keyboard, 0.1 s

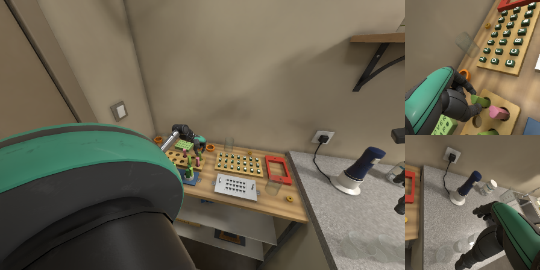R 492 312 192, 0 100 0, 78 0 63, 96, tips 15 -12 123, 21 106 124, 4 106 125, -13 107 122, -28 104 102. L -17 535 594, 0 100 0, -77 0 -63, 10, tips 15 -28 125, 15 -62 126, 7 -44 71, -10 -40 62, -21 -39 56. Base. Head 51 34. Camera 612, 0 57 82, 100 1 0

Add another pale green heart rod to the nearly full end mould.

L> z4 thumb 0 2 0 index 0 -3 0
